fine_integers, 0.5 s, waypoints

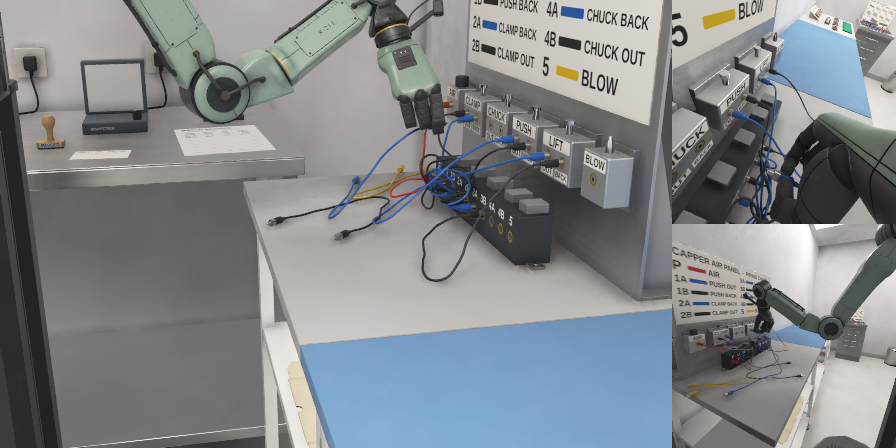R 644 55 172, 30 19 -93, -3 -98 -21, 0, tips 22 44 128, 25 67 130, 8 54 76, -13 51 67. Base. Camera 219 -1326 477, 17 93 -32, 98 -18 -1
64398,5468,17156,-29025,849,-4418,0,2165,4398,12785,2532,6745,13011,830,5403,7579,-1338,5133,6739,0,0,0

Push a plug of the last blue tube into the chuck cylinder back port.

72053,5554,15709,-29354,886,-3635,0,2601,6427,11636,2939,4886,11755,828,5407,7600,-1334,5080,6812,-3,0,0
